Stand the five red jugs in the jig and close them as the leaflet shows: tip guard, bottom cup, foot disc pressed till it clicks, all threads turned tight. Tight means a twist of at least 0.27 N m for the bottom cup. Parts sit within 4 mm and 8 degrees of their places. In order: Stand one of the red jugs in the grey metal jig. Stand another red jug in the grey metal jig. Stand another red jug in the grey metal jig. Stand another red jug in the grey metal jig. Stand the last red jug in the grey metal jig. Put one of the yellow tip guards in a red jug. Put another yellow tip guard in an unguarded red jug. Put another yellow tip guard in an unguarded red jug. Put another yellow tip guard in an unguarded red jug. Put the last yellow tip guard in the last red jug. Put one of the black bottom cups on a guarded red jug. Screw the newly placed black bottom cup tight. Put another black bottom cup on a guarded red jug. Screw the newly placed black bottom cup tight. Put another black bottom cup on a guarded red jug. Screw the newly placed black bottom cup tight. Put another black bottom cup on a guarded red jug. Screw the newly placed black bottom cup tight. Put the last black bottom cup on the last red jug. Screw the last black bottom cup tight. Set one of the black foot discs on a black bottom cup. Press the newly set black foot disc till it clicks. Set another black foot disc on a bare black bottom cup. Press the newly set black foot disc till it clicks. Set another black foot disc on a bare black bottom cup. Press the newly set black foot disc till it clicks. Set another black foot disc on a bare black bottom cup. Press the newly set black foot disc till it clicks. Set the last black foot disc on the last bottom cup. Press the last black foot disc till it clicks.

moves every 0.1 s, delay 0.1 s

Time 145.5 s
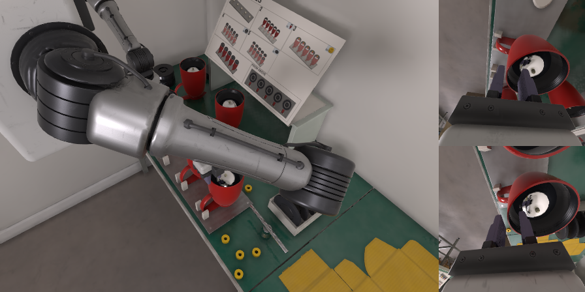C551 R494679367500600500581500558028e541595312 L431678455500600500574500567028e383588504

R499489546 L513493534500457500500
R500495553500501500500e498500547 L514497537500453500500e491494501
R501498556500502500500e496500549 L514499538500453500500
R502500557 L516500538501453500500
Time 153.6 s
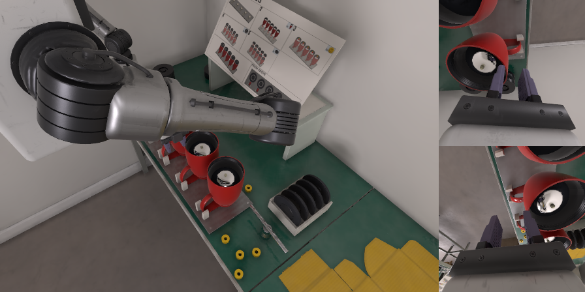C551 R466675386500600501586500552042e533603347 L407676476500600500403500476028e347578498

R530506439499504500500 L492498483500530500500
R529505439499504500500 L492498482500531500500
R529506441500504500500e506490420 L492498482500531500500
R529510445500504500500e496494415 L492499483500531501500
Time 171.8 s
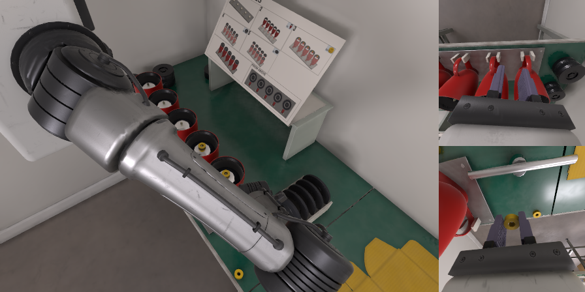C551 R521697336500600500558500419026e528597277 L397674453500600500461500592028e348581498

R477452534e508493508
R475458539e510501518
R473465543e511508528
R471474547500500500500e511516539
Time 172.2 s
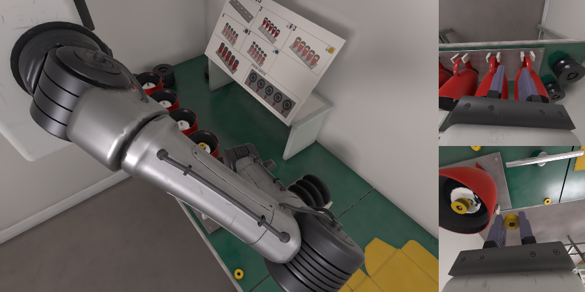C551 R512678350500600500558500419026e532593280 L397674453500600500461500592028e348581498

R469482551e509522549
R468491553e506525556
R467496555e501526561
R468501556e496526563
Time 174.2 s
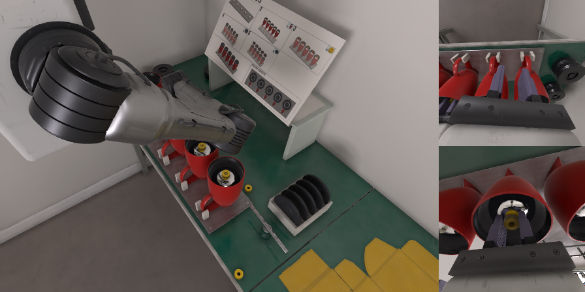C551 R463687431500600500558500419026e507623364 L397674453500600500461500592028e348581498

R500501500
hold
hold
R500500500500500500510
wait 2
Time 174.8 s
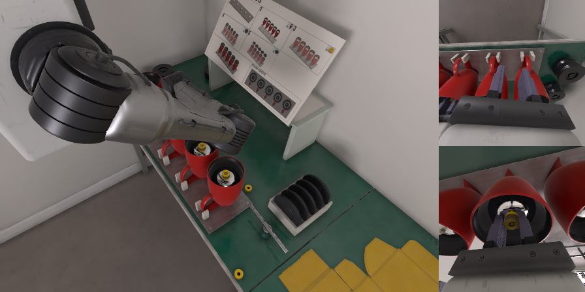C551 R463687431500600500558500419027e506623364 L397674453500600500461500592028e348581498

hold
R500497500
R500492500
R501485497
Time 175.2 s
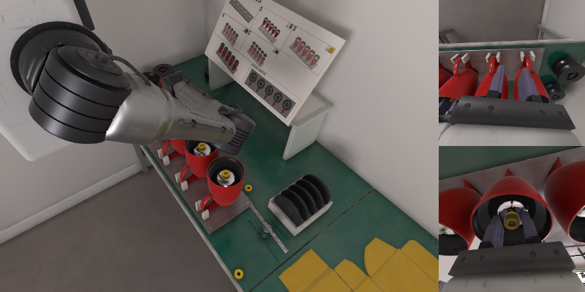C551 R463687431500600500558500419036e507623364 L397674453500600500461500592028e348581498

R502478491500501500500
R505476480500502500500e519493486
R508479467500504500500e523494476
R511484454500505500506
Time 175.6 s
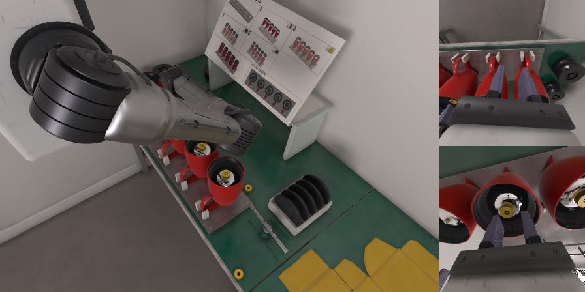C551 R464679427500600500557500418036e511621361 L397674453500600500461500592028e348581498

R513488444499505500500
R514492438499506500500
R515493436499506500500e522495443
R515495437500506500500e519492441
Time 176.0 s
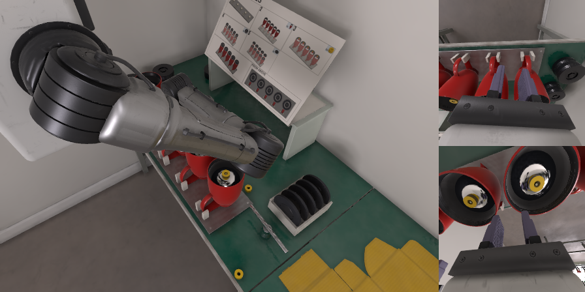C551 R470672402500600500550500413042e524620336 L397674453500600500461500592028e348581498

R517497438500507500500e515490438
R518502437499507500500e511488434
R518506438499506500500e507484434
R520510440500506500500e503480433
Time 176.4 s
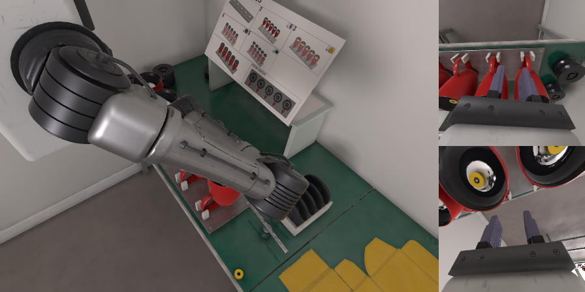C551 R478672375500600500541500409042e529614309 L397674453500600500461500592028e348581498

R521515442500506500500e499477435
R523520445499506500500
R524526449499506500500
R525531452500507500500
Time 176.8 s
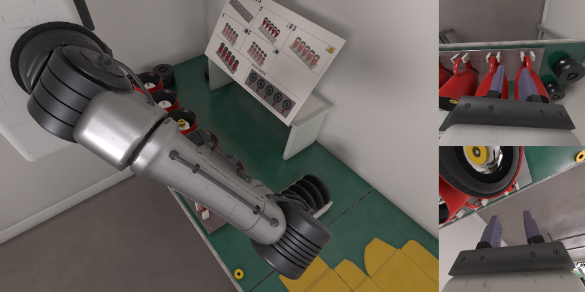C551 R487679351500600500533500405042e527605283 L397674453500600500461500592028e348581498

R526535454500507500500
R527538457500506500500e492486475
R528540459500506500500e494490482
R528540459500506500500e494494486
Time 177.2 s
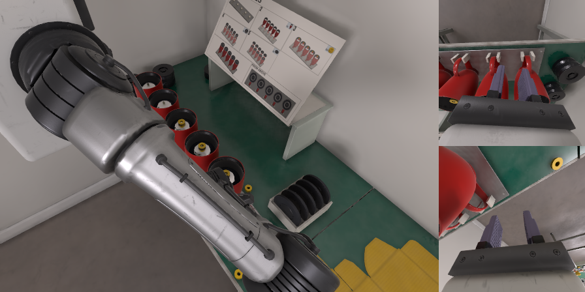C551 R497692334500600500524500403042e524600273 L397674453500600500461500592028e348581498

R527541458500506500500e494498490
R527540459500506500500
R526538462500506500500
R521530468500505500500
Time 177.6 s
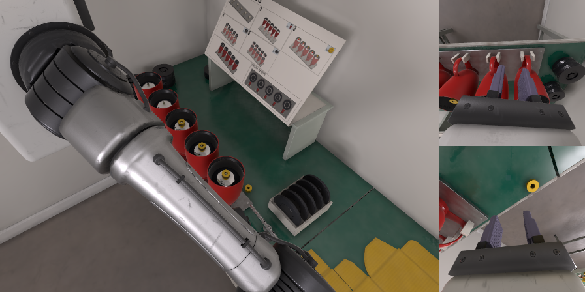C551 R509710316500600500516500401042e522599269 L397674453500600500461500592028e348581498

R515521477500504500500
R508511488
R503505496
hold
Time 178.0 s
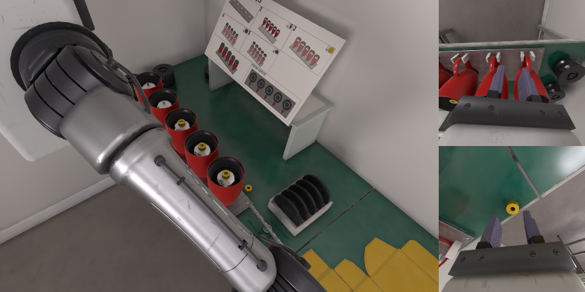C551 R516720306500600500510500400042e520601269 L397674453500600500461500592028e348581498

hold
hold
R500506500
R500514500
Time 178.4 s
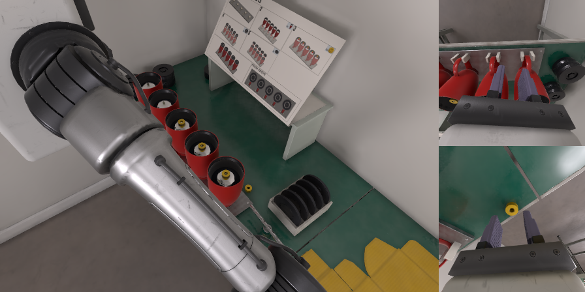C551 R516721306500600500510500400042e520602269 L397674453500600500461500592028e348581498

R499521501
R499522501
R500517500e499512511
R500510500500500499460e500507508
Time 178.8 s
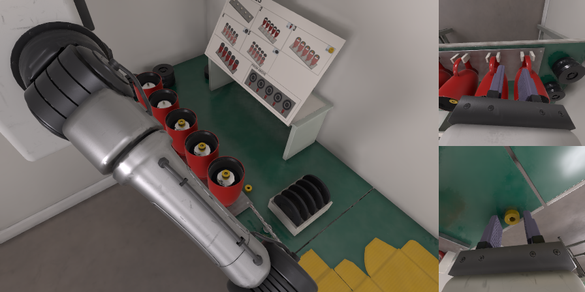C551 R515730306499600500510500400042e519608274 L397674453500600500461500592028e348581498

R501504500500500499460e500503503
R500502500500500500460
R500500500500500500463
hold
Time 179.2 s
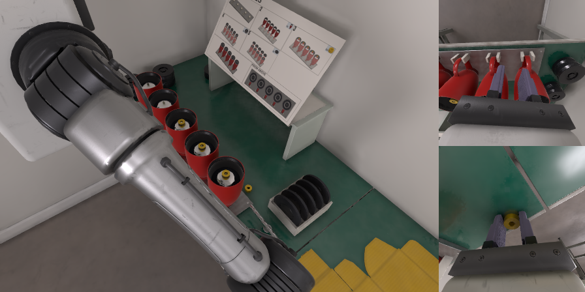C551 R516731306500600500510500401026e519609275 L397674453500600500461500592028e348581498

hold
R500499500
R500494500
R499486503
R495471510
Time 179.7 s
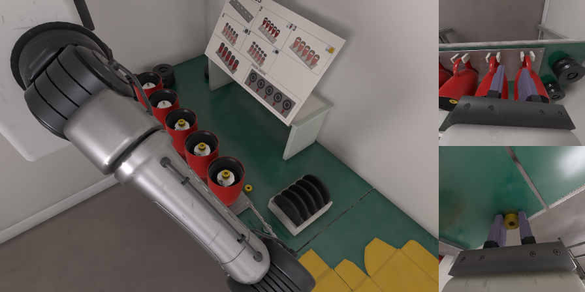C551 R516729307500600500510500400025e520607273 L397674453500600500461500592028e348581498

R491458518
R489450525
R488448528
R487448529e507478493
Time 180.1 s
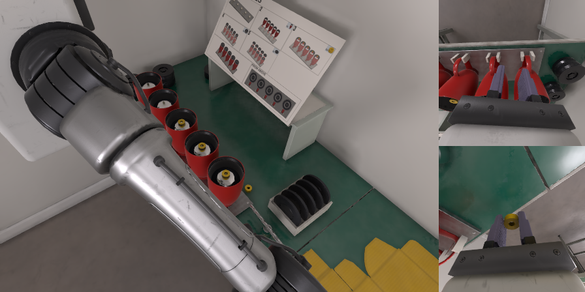C551 R512713313501600500510500400025e521600268 L397674453500600500461500592028e348581498

R486447529e507481496
R486446530e506484498
R486447529
R487450528
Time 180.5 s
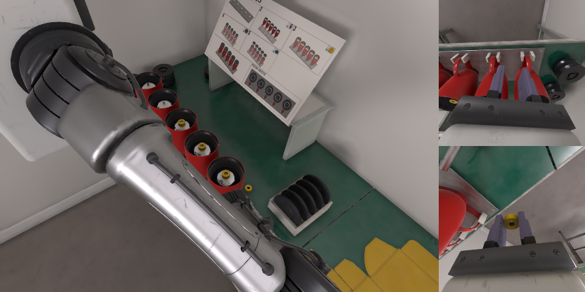C551 R507691325501600500510500400025e523591266 L397674453500600500461500592028e348581498

R488454526
R491466519
R494479512
R497490506
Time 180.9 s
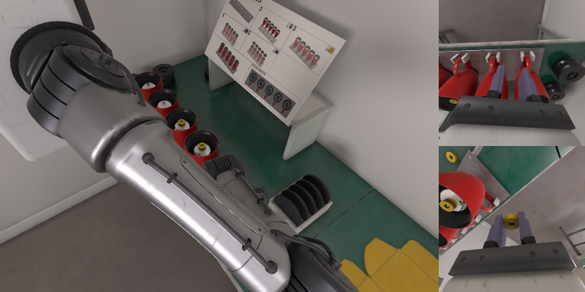C551 R502672336501600500510500400025e525589267 L397674453500600500461500592028e348581498

hold
hold
hold
B500500503
B500500513
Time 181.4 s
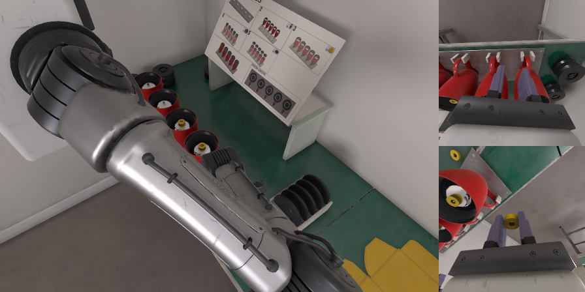C551 R501669337500600500510500400025e526589268 L397674453500600500461500592028e347581498

B500500528
B500500543
B500500555
B500500564
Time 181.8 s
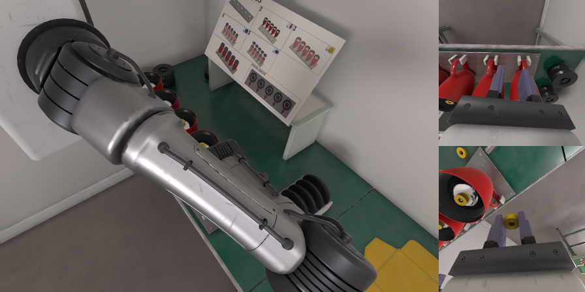C551 R503669344500600500517500401025e533588276 L390674452500600500454500589028e338581493

B500500570
B500500574
B500500574
B500500571
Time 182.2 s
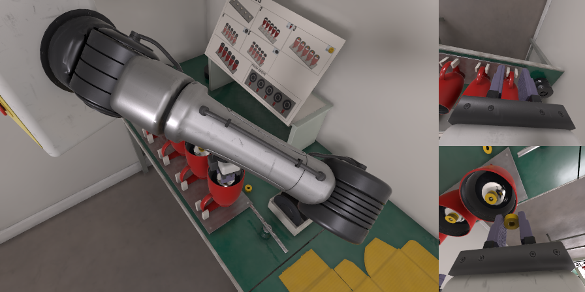C551 R504669365500600500539500408025e550589310 L370674445500600500435500576028e307581470

B500500564
B500500555
B500500543
B500500530
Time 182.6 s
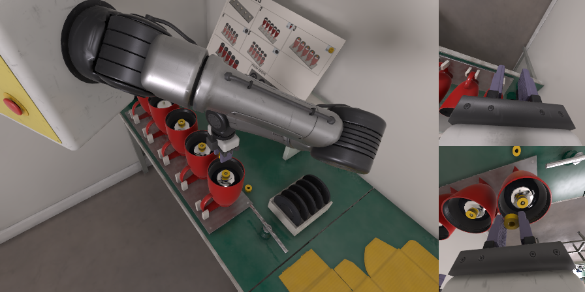C551 R502669382500600500555500417025e557589334 L355674436500600500422500563028e290581451

B500500514
hold
hold
R495500507500501500500 B500500501
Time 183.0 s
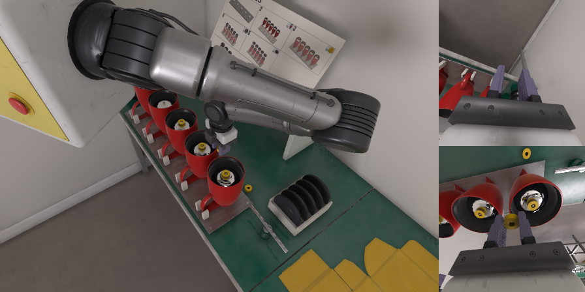C551 R501669385500600500558500419025e558589337 L353674434500600500420500560028e288581448

R487501516500503500500
R477503530500506500500
R468504541500508500500
R462504549500510500500e481535556
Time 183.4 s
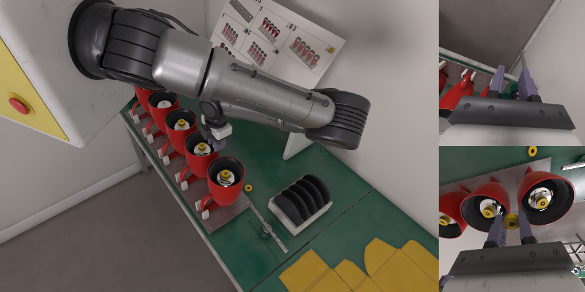C551 R496670392500600500555500416025e556594345 L353674433500600500420500560028e288581447

R460504552500510500500e476533559
R460504552500510500500e471530557
R460504551500510500500e467527553
R459504552501510500500e464523550
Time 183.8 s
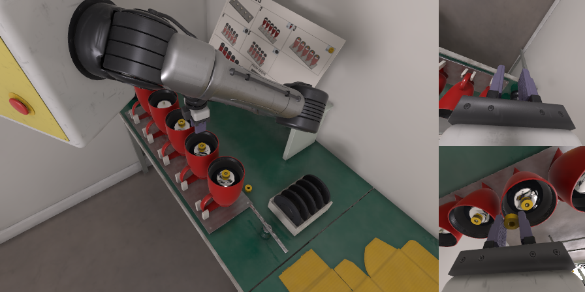C551 R479672413500600500542499409025e546609369 L353674434500600500420500560028e288581447

R459504553501511500500e461520548
R460504552501511500500e459516546
R460504551500510500500e456513543
R460504551500510500500e454509540
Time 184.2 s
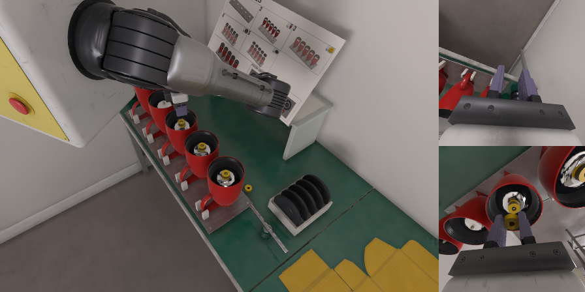C551 R462674435500600500527500404025e529617390 L353674433500600500420500560028e288581447

R461505550501510500500e453506537
R468509542501508500500
R476514532501506500500
R487521518
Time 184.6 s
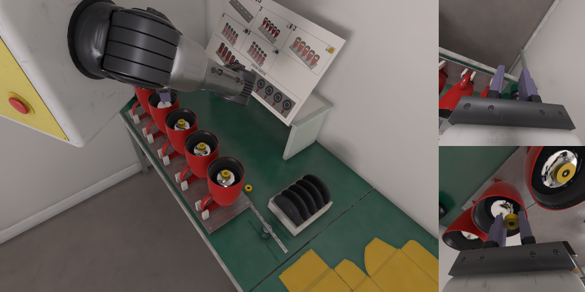C551 R444677457500600499512499401025e506621407 L352674434500600500420500560028e288581447

R495524507501501500500
R500521501
R501515500
R501509500
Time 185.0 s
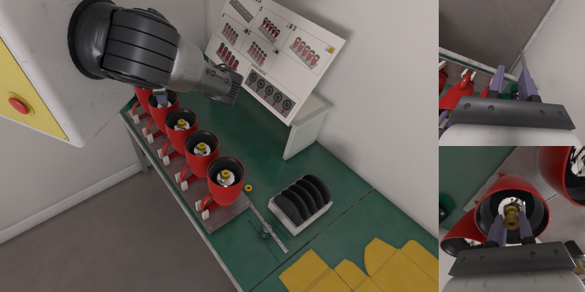C551 R442685461501600500510500401025e501624407 L353674433500600500420500560028e288581447

R501505500
R501503500
hold
hold
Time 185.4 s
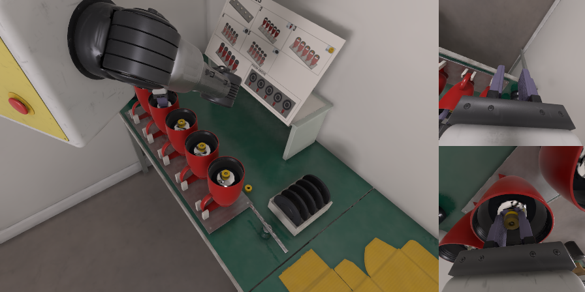C551 R442688461500600500510500401025e501624407 L353674433500600500420500560028e288581447

R500500500500501500511
hold
R500500500500500500500
hold
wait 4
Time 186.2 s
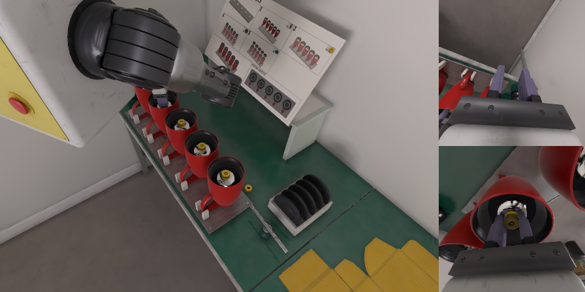C551 R442688461500600500510500400025e501624407 L353674433500600500420500560028e288581447

hold
hold
R500498500
R500493500
